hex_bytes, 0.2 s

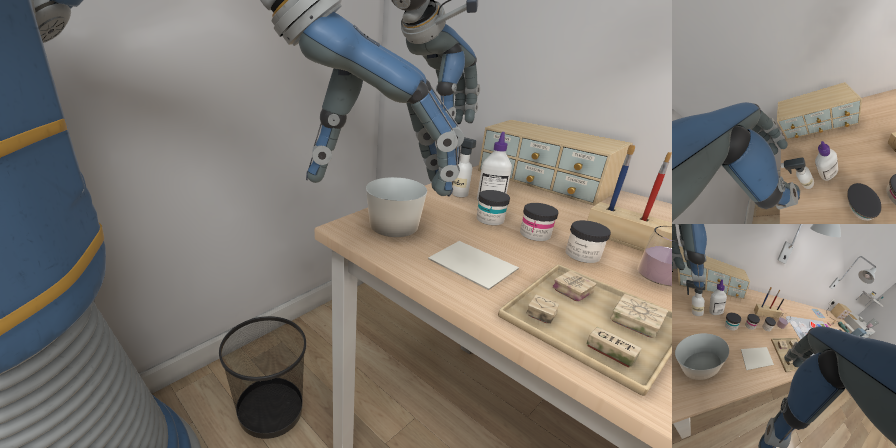R 61 215 589, 0 100 0, 100 0 -8, 154, tips 26 -17 196, 37 167 199, 7 168 200, -22 168 194. L 287 228 982, 16 98 -10, -57 1 -82, 80, tips 27 -22 198, 37 -127 199, 7 -128 199, -22 -129 194. Camera 1186, 0 46 89, 100 0 0

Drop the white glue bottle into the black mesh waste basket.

80180380280080080100080080080080080080080080080080080080097978E8378047FD79A7AF800800800800800800800800800800800800
